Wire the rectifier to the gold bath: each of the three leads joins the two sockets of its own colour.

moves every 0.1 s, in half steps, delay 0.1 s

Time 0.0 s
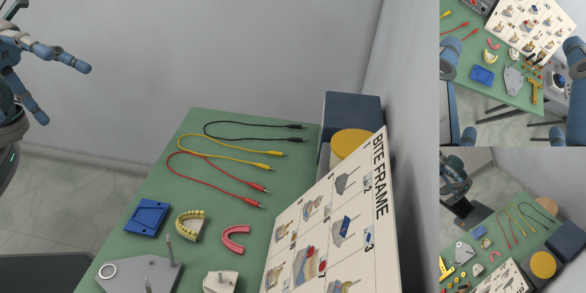C538 R421586399574550455446503416160t500407658i593500658m500593658r407500658e312575421

hold
B504500500
B516500500
B531500500
B544500500
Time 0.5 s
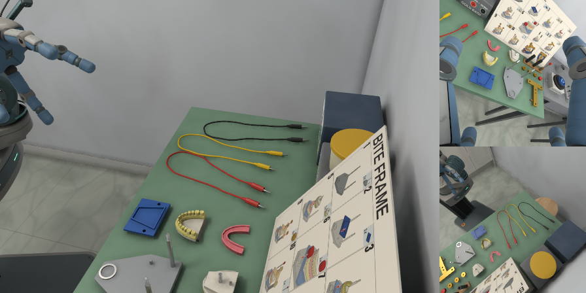C538 R425585399574549455446503416160t500407658i593500658m500593658r407500658e315575421

B553500501
B557500501
B556500501
B550500500
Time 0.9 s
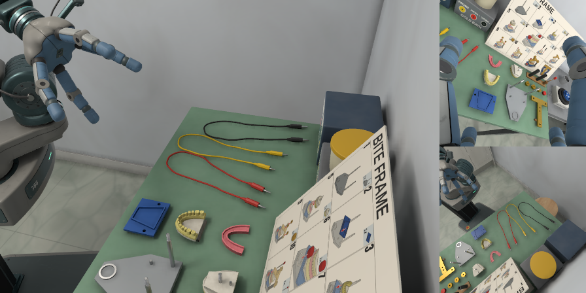C538 R449586401574550455446503416160t500407658i593500658m500593658r407500658e336575422

B540500500
B527500500
B513500500
hold
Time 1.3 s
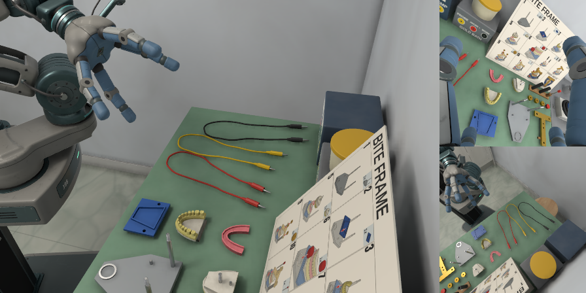C538 R464586401574550455446503416160t500407658i593500658m500593658r407500658e354574423

hold
hold
hold
hold
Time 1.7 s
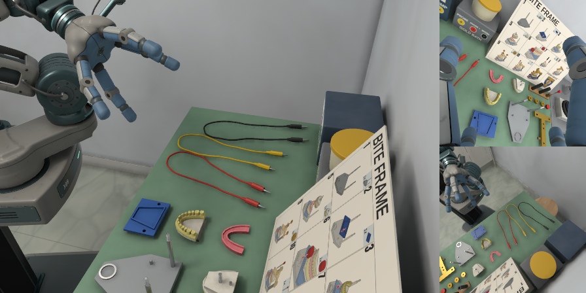C538 R464586401574550455446503416160t500407658i593500658m500593658r407500658e355575423

R509500501489490510500t500504500i496500500m500496500r504500500
R519500503477480521500t500512500i488500500m500488500r512500500
R530502505467470529500
R535502508459464533500t500511500i489500500m500489500r511500500
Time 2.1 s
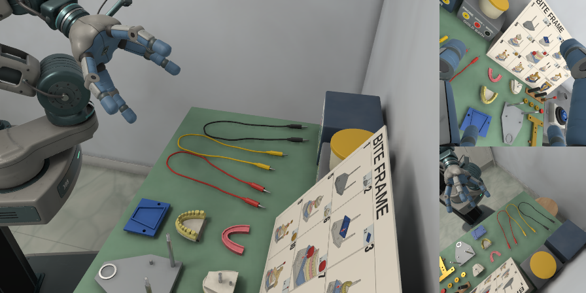C538 R467586402573552456455488411153t500414658i586500658m500586658r414500658e357573423

R537504509454458537500t500511499i490500499m500490499r510500499
R538504511453456539500t500511500i489500500m500489500r511500500
R538504508454454537500t500511500i489500500m500489500r511500500
R538506508454454537500t500512500i489500500m500489500r511500500
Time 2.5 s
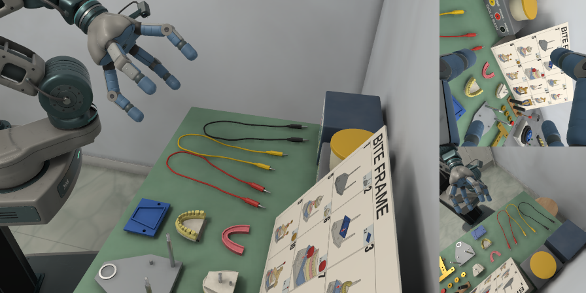C538 R474587404571558460491451413127t500428657i574500658m500574658r426500658e363566423

R538508508454452537500t500512500i489500500m500489500r511500500
R537510509456452536500t500511500i489500500m500489500r511500500
R536510511457450537500t500512500i489500500m500489500r511500500
R534512510457450537500t500511500i489500500m500488500r511500500
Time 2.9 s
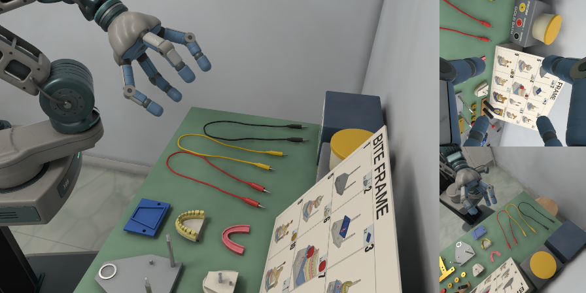C538 R482589406568564464534429439101t500442658i561500658m500561658r439500658e370560423

R535512508457448534500t500505500i488500500m500488500r512500500
R534514510458448532500t500504500i495500500m500495500r505500500
R532516509459448533500i495500500m500495500r505500500
R531516511459446533500t500507498i492500498m500492498r508500498
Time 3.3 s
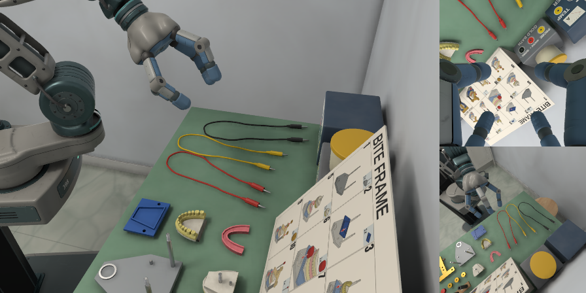C538 R489592408564570468568429482082t500450658i551500658m500551658r449500658e378554424

R531518511459446533500t500501500i498500500m500498500r502500500
R530518510460446532500i499500500r501500500
R530520510462444533500
R528522508462442533500m500501500
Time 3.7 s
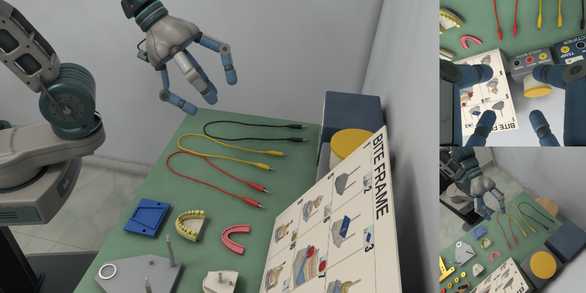C538 R496596411558576471581450531076t500452657i547500657m500548658r453500657e387549424

R527522510463442531500
R526524512463442531500
R524524511465442532500
R522526510466440530500
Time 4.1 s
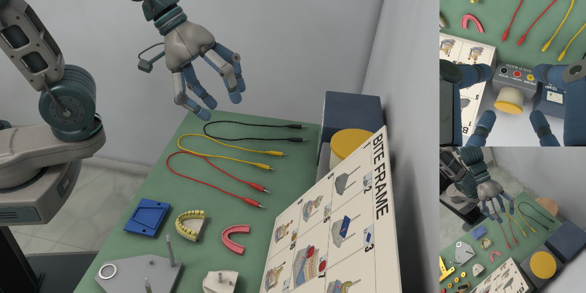C538 R501601413552581473566482573077t500452658i548500658m500548657r452500658e397545424

R522528510466440530500
R522530510468440532500
R521530511469440530500
R518530509472440529500
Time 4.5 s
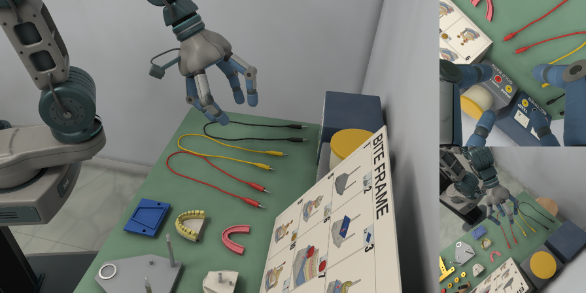C538 R506607415544586473529514595077t500452658i548500658m500548657r452500658e407543425

R513528509475446527500
R512524508480456520500
R507514504488474511500
R502504501495490504500
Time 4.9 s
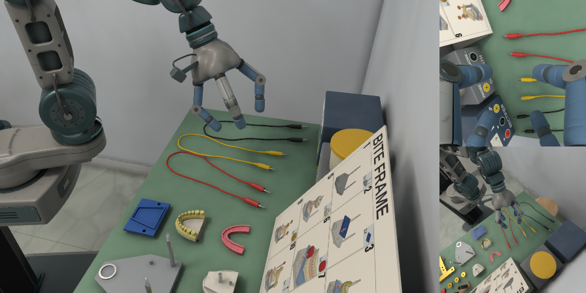C538 R508613417539588474490532594077t500452658i548500658m500548657r452500658e414542425

hold
hold
R501506498t500506500i494500500m500494500r506500500
R505512496t500512500i488500500m500488500r512500500
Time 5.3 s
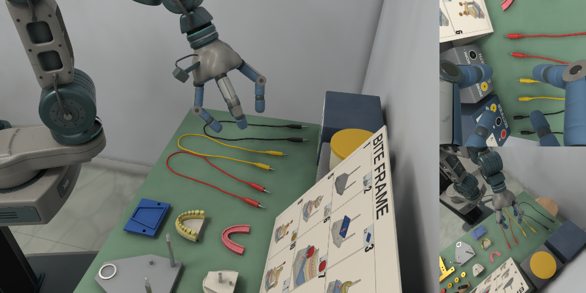C538 R508613417539588473488533594077t500452658i548500658m500548657r452500658e415542425

R506518494t500512500i488500500m500488500r512500500
R508520495t500513500i488500500m500488500r512500500
R509522494t500513500i488500500m500488500r512500500
R510526492t500513500i488500500m500488500r512500500
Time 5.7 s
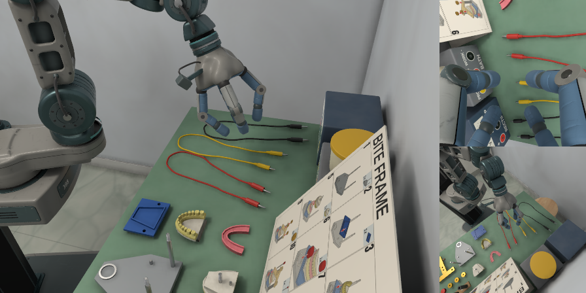C538 R510617416539588473488533594049t500467658i534500658m500535658r465500658e417542425

R511532490t500511500i487500500m500488500r513500500
R511534490t500506500i494500500m500495500r506500500
R513534492t500503500i495500500m500495500r506500500
R511532490t500504498i496500498m500495498r504500498
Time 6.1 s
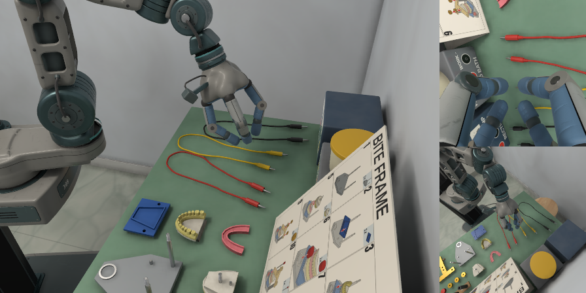C538 R512624414539588473488533594026t500479658i523500658m500524658r477500658e421542425

R510528492t500507497i490500496m500490496r510500496
R509524494t500501500i499500500m500498500r501500500
R508522495t500498501
R506518494
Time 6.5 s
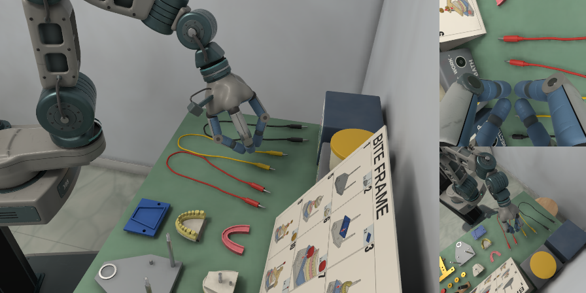C538 R514630413539588473488533594016t500483656i517500656m500518656r483500656e425542425

R506516494
R503514495
hold
hold
